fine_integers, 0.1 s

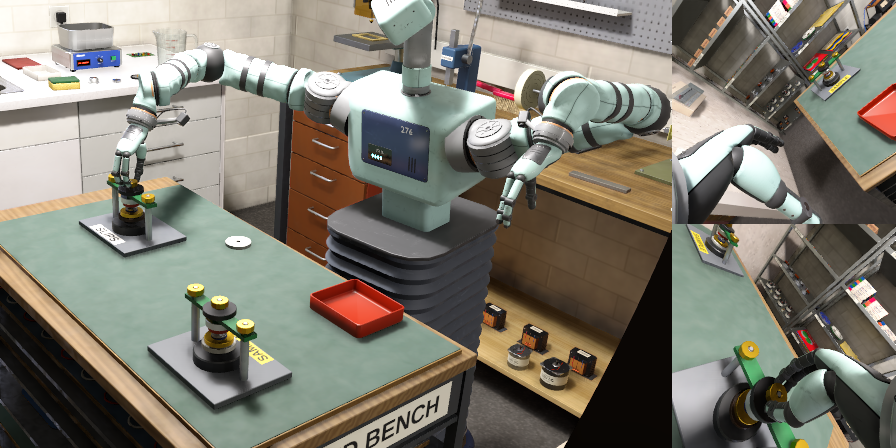R 562 -346 137, -1 -1 -100, 97 23 -2, 20, tips 13 24 104, 20 57 105, 5 57 105. L 397 459 282, 0 0 -100, -100 0 0, 81, tips 13 10 103, 18 -89 104, 3 -90 105. Camera 1548 995 767, -72 -57 -40, -64 76 7
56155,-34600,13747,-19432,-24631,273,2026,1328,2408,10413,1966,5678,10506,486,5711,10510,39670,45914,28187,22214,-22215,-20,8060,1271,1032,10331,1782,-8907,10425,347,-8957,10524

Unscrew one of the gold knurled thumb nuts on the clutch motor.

56219,-34668,13794,-13131,-28478,145,528,1338,3463,10080,1876,4988,10317,457,5038,10293,39651,45943,28180,22219,-22216,-29,8060,1271,1032,10331,1782,-8907,10425,347,-8957,10524
